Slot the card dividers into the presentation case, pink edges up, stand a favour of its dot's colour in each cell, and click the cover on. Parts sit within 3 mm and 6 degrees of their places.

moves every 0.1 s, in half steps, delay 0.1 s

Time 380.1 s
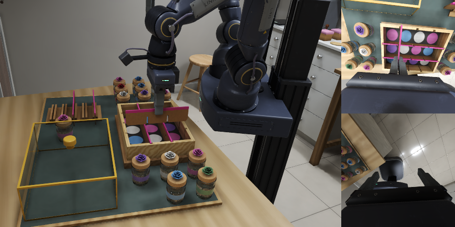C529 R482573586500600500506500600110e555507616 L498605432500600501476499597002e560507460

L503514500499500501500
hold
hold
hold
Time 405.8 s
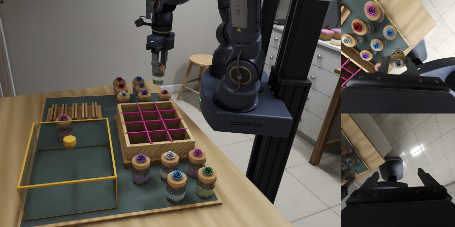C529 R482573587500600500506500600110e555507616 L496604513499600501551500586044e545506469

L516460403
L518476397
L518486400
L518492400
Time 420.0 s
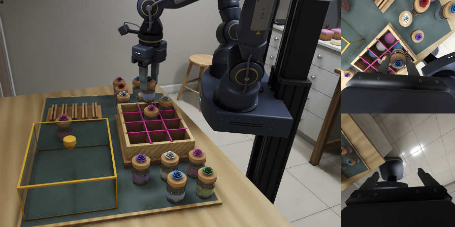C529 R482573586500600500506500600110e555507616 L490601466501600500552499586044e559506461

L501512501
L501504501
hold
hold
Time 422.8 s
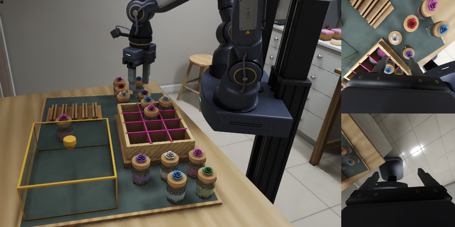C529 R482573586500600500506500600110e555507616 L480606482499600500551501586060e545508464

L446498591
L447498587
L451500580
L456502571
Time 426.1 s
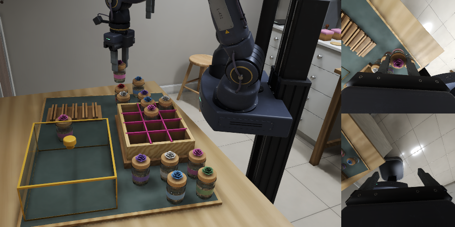C529 R482573587500600500506500600110e555507616 L462603511500600500551500586044e524513478

L529456412
L534476392
L536488389
L538498391
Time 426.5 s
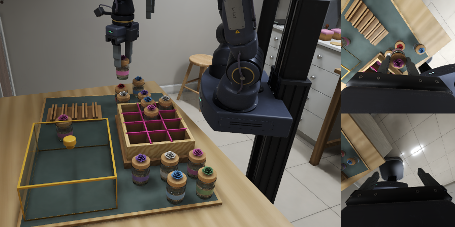C529 R482573586500600500506500600110e555507616 L467595492500600501551499586044e536509469

L538502388
L534504398
L530504414
L523512437
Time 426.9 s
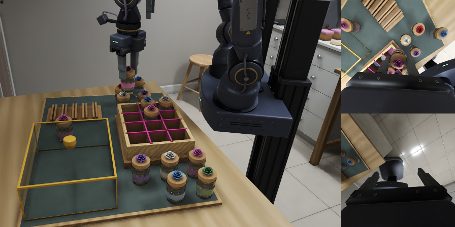C529 R482573586500600500506500600110e555507616 L474595469500600501551499586044e546508463

L513524465
L505532486
L503532497
L503524500
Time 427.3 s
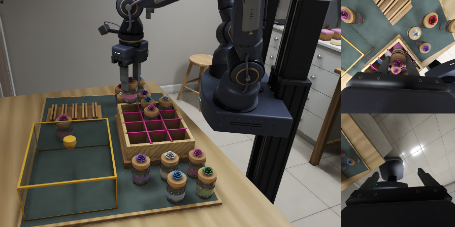C529 R482573586500600500506500600110e555507616 L476601462500600500551499586044e547508462

L501512501
L501504501
hold
hold
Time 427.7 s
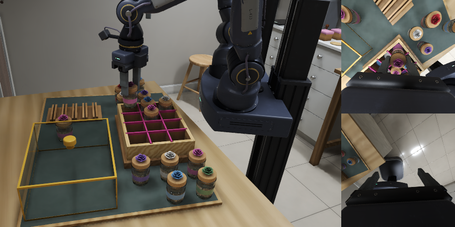C529 R482573586500600500506500600110e555507616 L476604462500600500551500586044e546508462

hold
L503510500
L503524500
L503544500
L501554501499500501500
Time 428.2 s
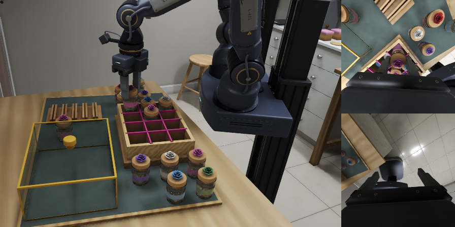C529 R482573586500600500506500600110e555507616 L476607462500600500551499586044e544509461

L503548500
L503530500499500501516
L503512500
L501502501
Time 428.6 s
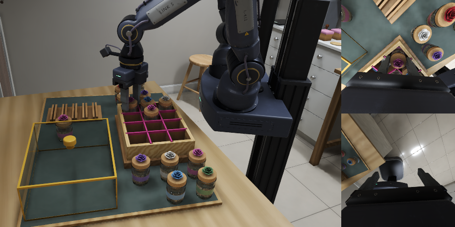C529 R482573586500600500506500600110e555507616 L477616462500600500551500586045e540510461

hold
hold
hold
L501482501
L501466501
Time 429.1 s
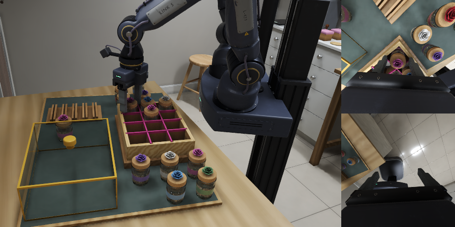C529 R482573586500600500506500600110e555507616 L477616462500600500551500586060e539510461

L500452503
L498450511
L485460540
L473474570
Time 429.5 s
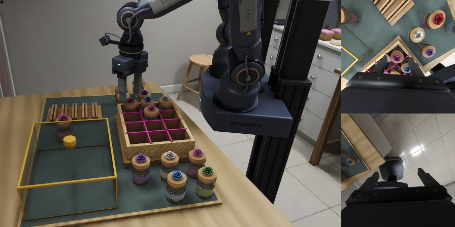C529 R482573586500600500506500600110e555507616 L476607464499600500551501586060e544509462

L470488583
L472496580
L480510557
L490524532
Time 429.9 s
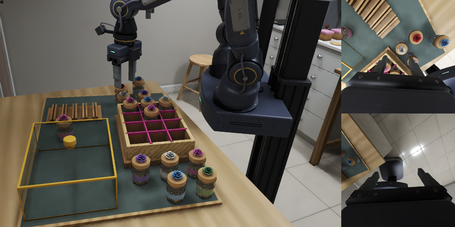C529 R482573586500600500506500600110e555507616 L469605481500600499551501586060e538509465

L498528511
L502526504
L503516500501502501500
L501508499
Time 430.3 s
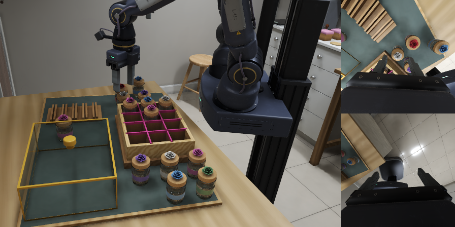C529 R482573586500600500506500600110e555507616 L469611483500600499551501586060e534511467

hold
hold
hold
L503514500
L501530499
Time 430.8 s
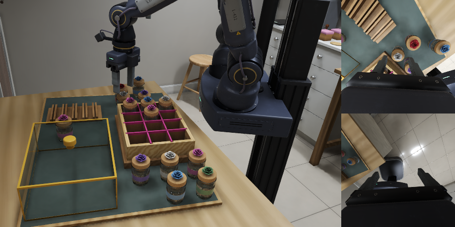C529 R482573586500600500506500600110e555507616 L468611483499600500552500586060e533511467

L501540499500500497500
L503542500500500497481
L503532500
L503516500
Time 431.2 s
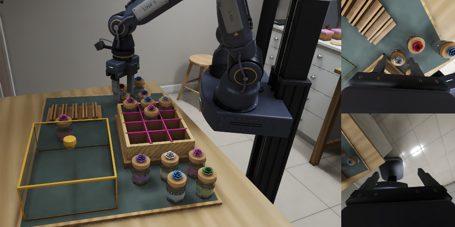C529 R482573586500600500506500600110e555507616 L468619483501600500552500586060e528513467

hold
hold
L501498501500500500490
L501498501500500500490
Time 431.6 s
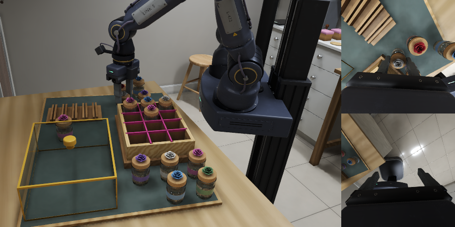C529 R482573586500600500506500600110e555507616 L469621483501600500552500586045e527514467

L501496501501500501490
L501482499
L503460497
L504428493
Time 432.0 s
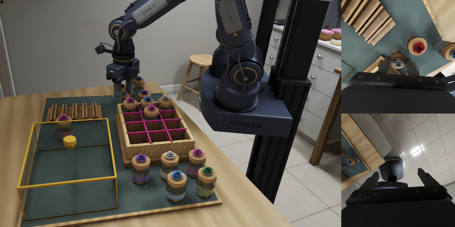C529 R482573586500600500506500600110e555507616 L469620483500600501552499586044e528513467

L506404484
L514398467
L519406450
L527424427
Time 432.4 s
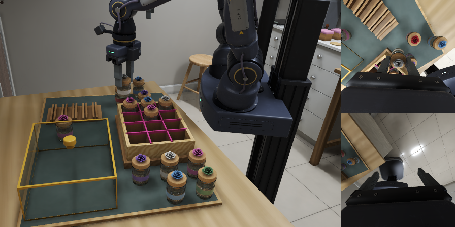C529 R482573586500600500506500600110e555507616 L470603479500600501552499586044e539509465

L533448411499498499500
L536474405
L534492404
L529508421
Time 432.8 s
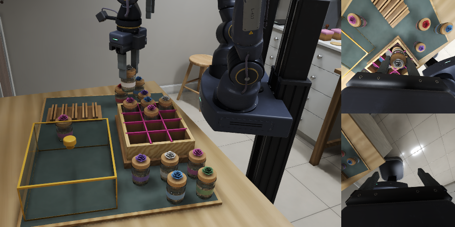C529 R482573586500600500506500600110e555507616 L476591462501600500551499586044e550508462

L520518445
L510536474
L504550493
L503548500
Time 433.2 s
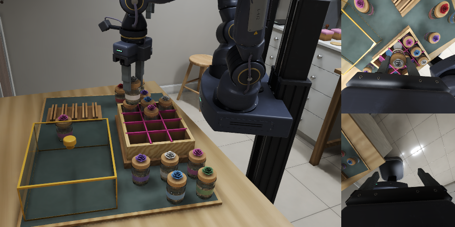C529 R482573586500600500506500600110e555507616 L480595449501600500551499586044e551508460

L503532500
L503518503
L501508501
L501502501
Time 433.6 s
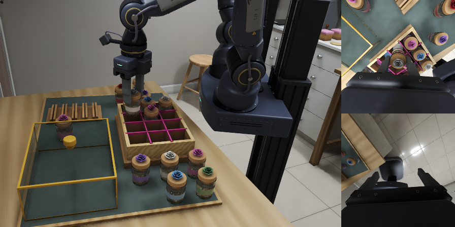C529 R482573586500600500506500600110e555507616 L480603449501600500551499586044e548508460

hold
hold
L501510501
L501524501499500501500
L501544501
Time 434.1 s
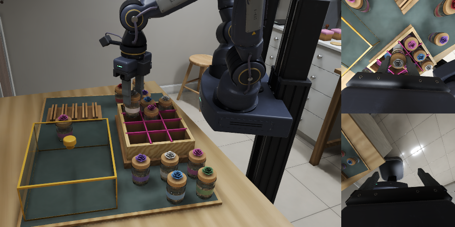C529 R482573586500600500506500600110e555507616 L480604449501600500551500586044e547509460

L501552501500500503500
L503546500
L503530500500500500516
hold
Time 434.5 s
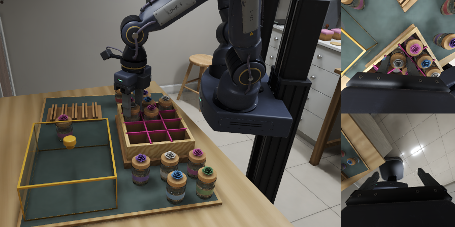C529 R482573586500600500506500600110e555507616 L479614449499600500551500586044e543510459

L501502501
hold
hold
hold
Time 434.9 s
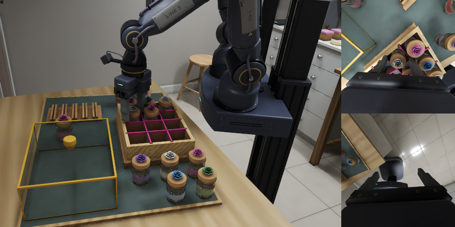C529 R482573586500600500506500600110e555507616 L480616449500600500551500586060e542511459

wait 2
L503480500
L501460501
L503440514
L507432531
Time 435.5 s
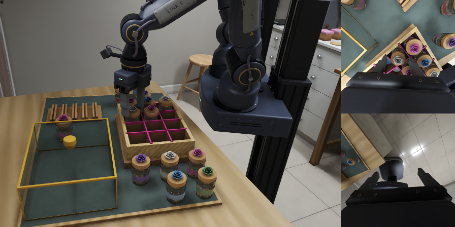C529 R482573586500600500506500600110e555507616 L480611450500600500551500586060e544510459

L511452562
L515480593
L516500613
L516504613
